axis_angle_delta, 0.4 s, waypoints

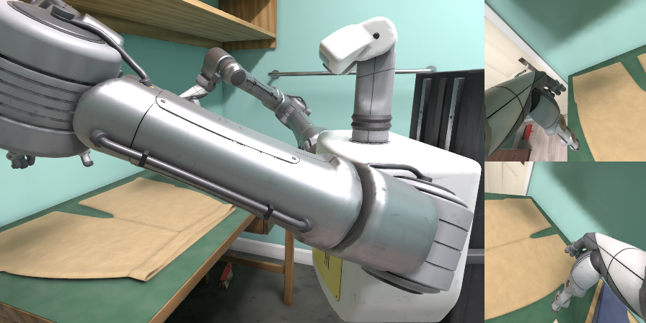R 453 -438 1018, 0 0 -100, 100 0 0, 104, tips 9 -10 133, 25 112 135, 7 113 135, -11 113 131. L 631 -49 1028, 0 0 -100, -100 0 0, 104, tips 9 10 133, 25 -112 135, 7 -113 135, -11 -113 131. Base. Camera 263 547 1171, 2 -97 -25, -100 -1 -1

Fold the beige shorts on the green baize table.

right position: 0.6 0.2 -0.2; rotation: -0.33 0.94 -0.02 0.3
left position: 0.6 0.2 -0.4; rotation: -0.29 0.95 0.10 0.4
base: 4.5 1.8 0.1
